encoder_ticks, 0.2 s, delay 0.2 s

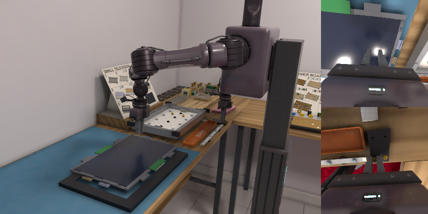R joints 68 97 -113 120 -48 -18 105, 241 -411 8, 0 0 -100, 1 -100 0, 12. L joints 82 35 -103 91 -73 -7 146, 482 159 67, 0 0 -100, 1 -100 0, 21. Torso joints 806. Base. Camera -223 1308 604, 44 -85 -29, -88 -47 3
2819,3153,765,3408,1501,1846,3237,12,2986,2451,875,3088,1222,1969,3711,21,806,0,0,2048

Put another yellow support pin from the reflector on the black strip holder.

2807,3133,754,3388,1528,1845,3234,0,2986,2451,875,3087,1222,1969,3710,21,806,0,0,2048
